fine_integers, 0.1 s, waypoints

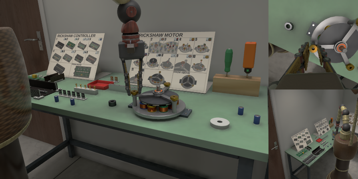R 72 -556 94, 0 -1 -100, -9 -100 1, 26. Base. Camera -722 -466 361, 94 -11 -32, -13 -99 -5
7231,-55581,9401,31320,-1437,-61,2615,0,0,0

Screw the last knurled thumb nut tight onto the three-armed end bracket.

7344,-55669,9393,27588,-14814,16,1814,38,18,0
